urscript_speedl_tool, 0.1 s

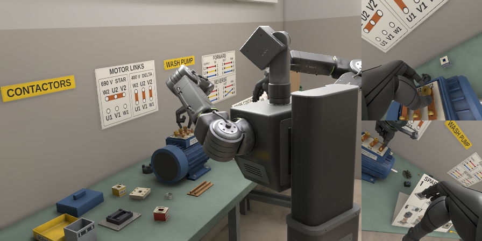R 327 297 1490, 0 100 0, -55 0 84, 81, tips 13 -10 103, 18 89 104, 3 90 105, -11 90 102, -24 88 86. L -7 397 1540, 0 100 0, 97 0 -25, 12, tips 13 -22 104, 13 -57 105, 5 -36 62, -8 -34 56, -18 -33 50. Base. Camera 599, -2 23 97, 100 7 0

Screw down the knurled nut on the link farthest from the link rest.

speedl(in_tool([0.000, 0.000, 0.000, 0.00, 0.00, 0.00]), a=5) # right
rq_move(0) # right
set_thumb([0.000, 0.000, 0.000]) # right
set_index([0.000, 0.000, 0.000]) # right
set_middle([0.000, 0.000, 0.000]) # right
set_ring([0.000, 0.000, 0.000]) # right
set_little([0.000, 0.000, 0.000]) # right
speedl(in_tool([0.000, 0.000, 0.000, 0.00, 0.00, 0.00]), a=5) # left
rq_move(220) # left
set_thumb([0.001, -0.019, 0.000]) # left
set_index([0.001, 0.026, 0.001]) # left
set_middle([0.000, 0.000, 0.000]) # left
set_ring([0.000, 0.000, 0.000]) # left
set_little([0.000, 0.000, 0.000]) # left
set_base([0.000, 0.000, 0.00])
